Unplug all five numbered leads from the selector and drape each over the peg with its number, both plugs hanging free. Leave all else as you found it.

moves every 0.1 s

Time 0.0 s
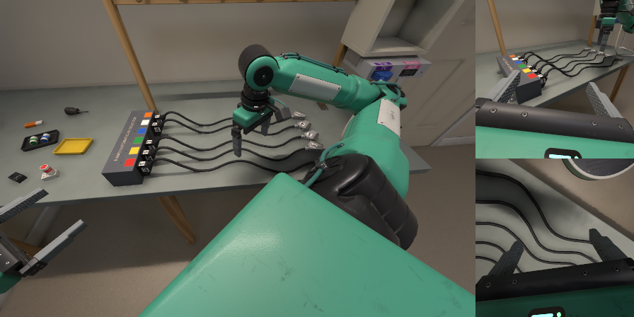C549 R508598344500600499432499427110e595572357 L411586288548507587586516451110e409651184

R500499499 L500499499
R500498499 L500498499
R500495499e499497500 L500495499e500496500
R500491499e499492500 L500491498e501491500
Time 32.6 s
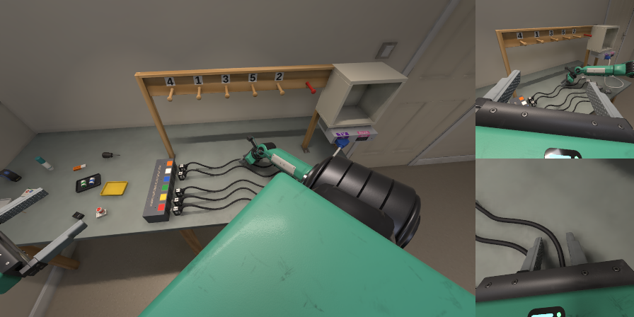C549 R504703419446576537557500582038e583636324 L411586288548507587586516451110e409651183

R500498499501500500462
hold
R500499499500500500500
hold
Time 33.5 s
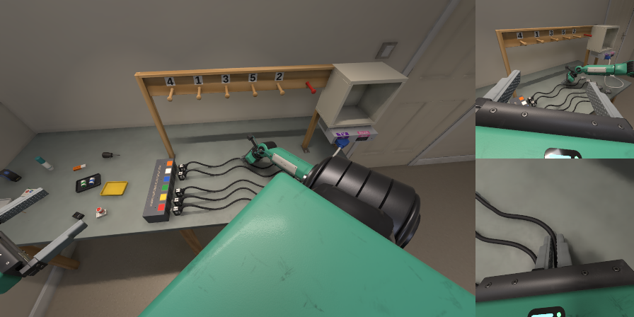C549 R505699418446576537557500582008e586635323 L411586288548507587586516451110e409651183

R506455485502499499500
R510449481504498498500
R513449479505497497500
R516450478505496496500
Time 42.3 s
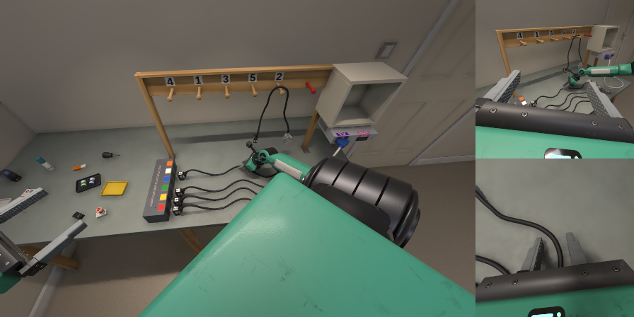C549 R503703406443576531548499588038e590634319 L411586288548507587586516451110e409651184

hold
R500499499500500500462
hold
hold
hold
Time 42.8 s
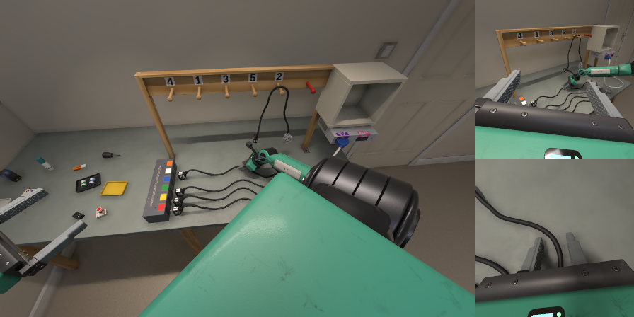C549 R503703407443576531548499588038e590634319 L411586288548507587586516451110e409651184

hold
hold
hold
hold
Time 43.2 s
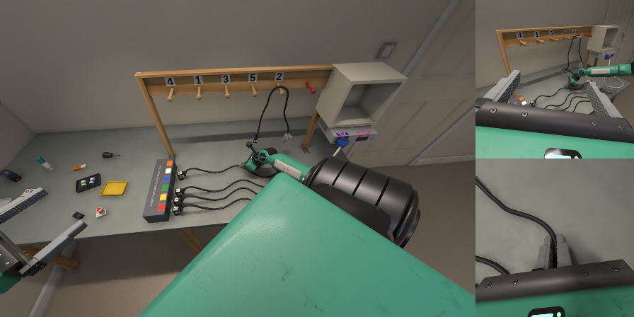C549 R503703407443576531548499588008e590634319 L411586288548507587586516451110e409651184

hold
hold
R500489496
R500478493
R497464490501499500500e512492497
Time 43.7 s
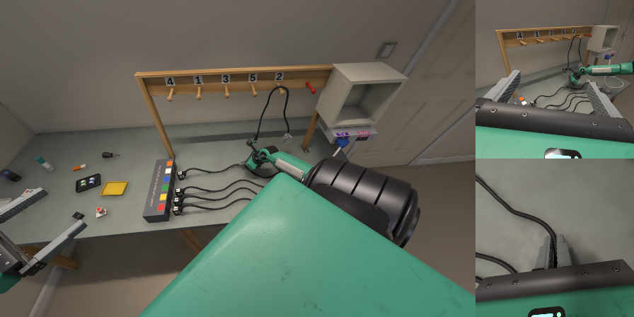C549 R503698405443576531548499588008e592633319 L411586288548507587586516451110e409651183

R492454487501498500500
R485449486502498499500
R479450487503497498500
R475450488504496498500
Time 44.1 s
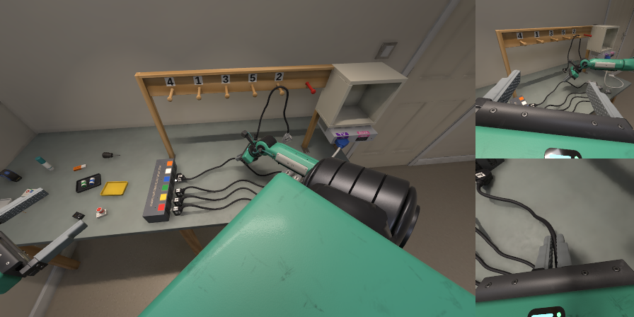C549 R496677400444576532544495589008e596629320 L411586288548507587586516451110e409651183

R473450489505496498500
R471451490505496497500
R470452490504496497500
R469453491504496497500
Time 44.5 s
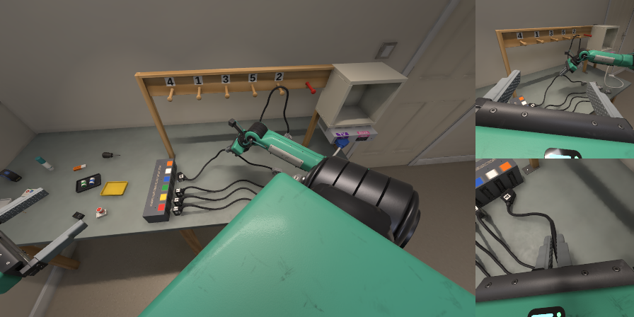C549 R485657397445576534539487591008e593626327 L411586288548507587586516451110e409651183

R468454491505496498500
R467454492505496498500e474499525
R466454493504496498500e469499527
R466455494504496498500e465497528
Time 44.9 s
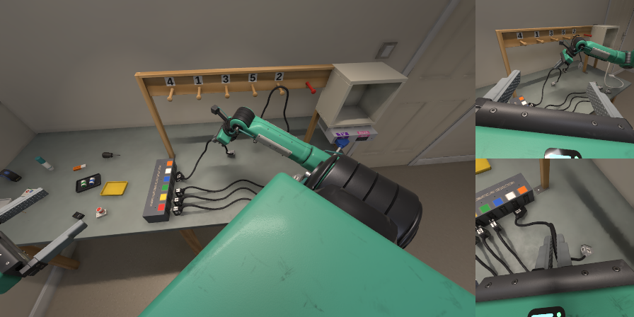C549 R471639394446576536533480592008e583625338 L411586288548507587586516451110e409651183

R465455494505496498500
R465455494505496498500
R465456494504496498500
R465456494504496498500
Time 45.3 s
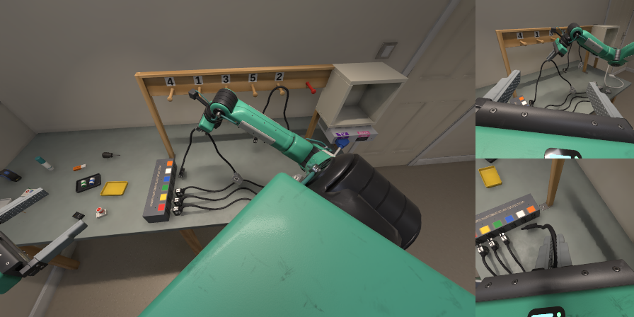C549 R456621392446575538527473592008e568622349 L412586288548507587586516451110e409651183

R465456494505496498500e450490523
R465455495505496498500e448488521
R465455495505496498500e449484520
R466456494505496498500e450481518
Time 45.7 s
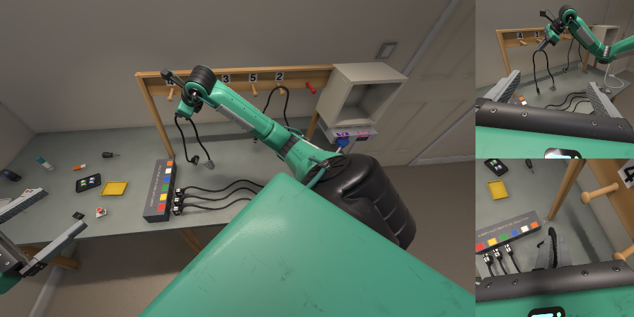C549 R441603391447575540520465592008e548617358 L412586288548507587586516451110e410651183

R468459494504497498500e452480515
R475467495503497498500e462482510
R483477496503498499500
R492487498
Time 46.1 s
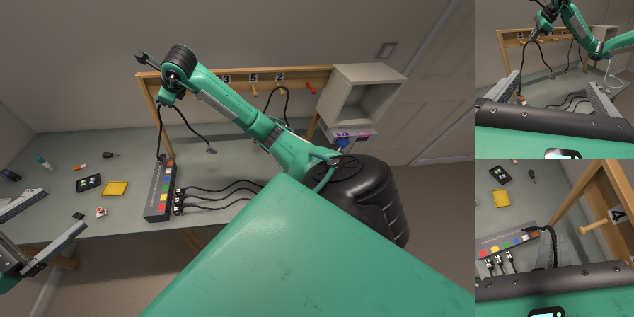C549 R432591390447574542516461590008e533610363 L412587288548507587586516451110e410651183

hold
hold
hold
hold
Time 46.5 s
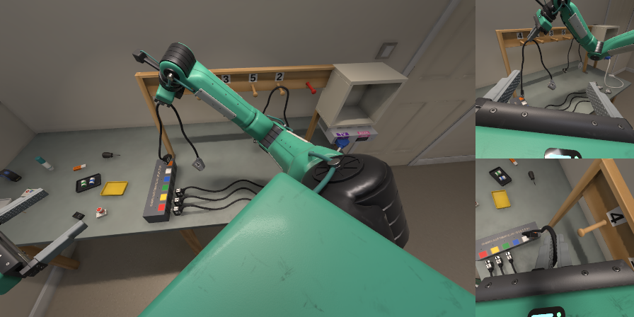C549 R431591390447574542516461590008e531609363 L412586288548507587586516451110e410651183

hold
hold
R502499499
hold
